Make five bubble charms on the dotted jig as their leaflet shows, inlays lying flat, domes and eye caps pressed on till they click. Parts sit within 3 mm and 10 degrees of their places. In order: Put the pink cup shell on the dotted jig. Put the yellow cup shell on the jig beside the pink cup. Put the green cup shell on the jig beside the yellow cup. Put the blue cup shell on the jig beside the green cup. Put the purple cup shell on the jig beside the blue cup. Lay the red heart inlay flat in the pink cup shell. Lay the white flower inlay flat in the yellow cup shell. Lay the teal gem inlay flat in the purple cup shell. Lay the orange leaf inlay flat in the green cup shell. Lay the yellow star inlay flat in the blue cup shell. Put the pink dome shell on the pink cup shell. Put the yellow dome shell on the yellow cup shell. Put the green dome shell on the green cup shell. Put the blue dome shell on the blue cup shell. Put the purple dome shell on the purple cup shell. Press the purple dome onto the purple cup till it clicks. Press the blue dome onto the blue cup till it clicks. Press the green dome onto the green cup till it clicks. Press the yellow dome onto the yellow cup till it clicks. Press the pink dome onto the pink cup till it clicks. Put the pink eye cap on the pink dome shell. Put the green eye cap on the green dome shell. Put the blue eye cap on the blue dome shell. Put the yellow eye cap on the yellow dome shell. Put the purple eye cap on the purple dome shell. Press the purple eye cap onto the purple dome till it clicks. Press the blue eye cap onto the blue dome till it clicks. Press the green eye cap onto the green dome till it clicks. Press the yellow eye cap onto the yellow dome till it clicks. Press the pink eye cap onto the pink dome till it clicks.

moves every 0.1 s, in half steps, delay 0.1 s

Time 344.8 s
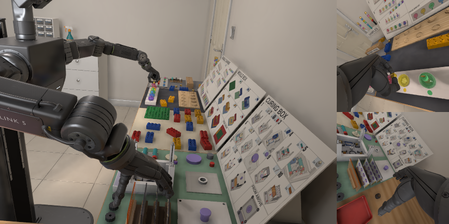C521 R492584355500600500588500547081t513490603i518589604m503590605r489590602l476588586e400531354 L484609658500600500415500447003t515473590i515451591m506463556r492466550l482466545e403549606

hold
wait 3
L498512498500502500500
L500522498
L500530498
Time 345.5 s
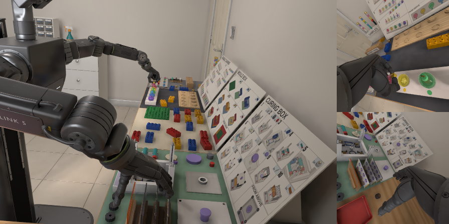C521 R492584355500600500588500547081t513490603i518589604m503590605r489590602l476588586e400531354 L484609658500600500415500447003t515473590i515451591m506463556r492466550l482466545e403549606

L498530498500502500500
L498524498
L498518498
hold
